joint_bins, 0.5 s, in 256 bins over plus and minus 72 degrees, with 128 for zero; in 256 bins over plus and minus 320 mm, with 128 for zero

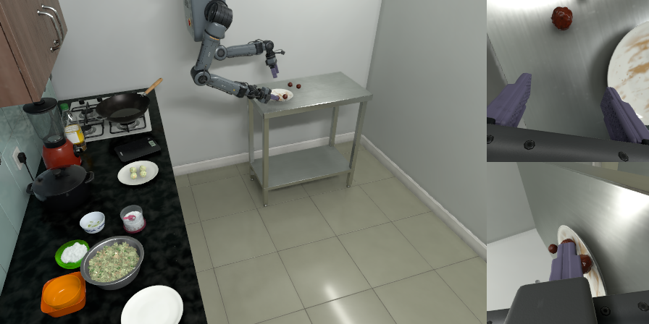R joints -27 -8 -8 91 -3 0 77, 409 -98 61, 89 19 -42, -41 -9 -91, 0. L joints 6 -11 10 88 -4 -81 147, 516 191 100, 24 -18 -95, -47 -88 5, 86. Torso joints 656. Base. Camera -372 -2094 1088, 21 78 -58, 96 -28 -3

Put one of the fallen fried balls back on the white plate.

128 128 128 128 128 128 128 0 135 129 128 100 124 179 142 213 128 128 128 128
